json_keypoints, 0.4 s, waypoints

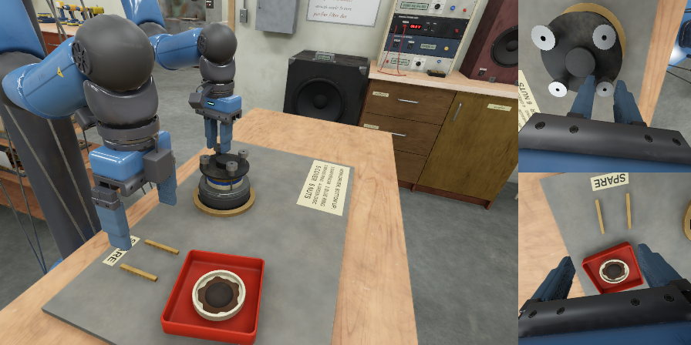R 451 -386 1005, 0 0 -100, 15 99 0, 94. L 467 -88 986, 0 0 -100, -94 35 0, 30. Base. Camera 655 -673 1287, -12 84 -52, 98 18 7
{"right": {"points": [450.7, -385.8, 1124.6, 441.8, -441.9, 1004.5, 459.5, -329.3, 1004.7]}, "left": {"points": [467.1, -88.8, 1105.9, 443.7, -79.4, 985.9, 490.9, -97.1, 985.9]}, "base": [0.0, 0.0, 0.000]}

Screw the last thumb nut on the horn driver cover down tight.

{"right": {"points": [450.4, -385.4, 1124.3, 441.0, -441.9, 1004.5, 459.4, -329.4, 1004.2]}, "left": {"points": [466.9, -88.9, 1106.7, 446.3, -102.3, 986.6, 488.7, -75.1, 986.9]}, "base": [-0.3, 0.7, 0.000]}
